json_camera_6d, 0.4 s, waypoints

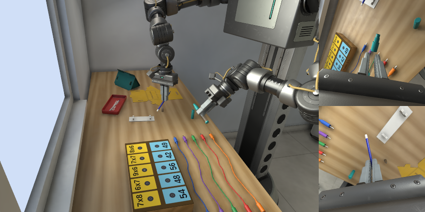R 25 -38 1030, 1 90 43, -84 -23 49, 5. L 173 26 917, -66 68 31, 66 33 68, 13. Base. Camera 1323, 3 -88 -48
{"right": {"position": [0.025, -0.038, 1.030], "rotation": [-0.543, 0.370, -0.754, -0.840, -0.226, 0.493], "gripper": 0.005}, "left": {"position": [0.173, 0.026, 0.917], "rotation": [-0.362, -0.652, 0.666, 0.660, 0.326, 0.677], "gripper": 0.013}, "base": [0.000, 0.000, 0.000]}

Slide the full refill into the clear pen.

{"right": {"position": [0.067, -0.060, 1.027], "rotation": [-0.168, 0.465, -0.869, -0.959, 0.127, 0.253], "gripper": 0.005}, "left": {"position": [0.173, 0.026, 0.917], "rotation": [-0.362, -0.652, 0.666, 0.659, 0.326, 0.678], "gripper": 0.000}, "base": [0.000, 0.000, 0.000]}
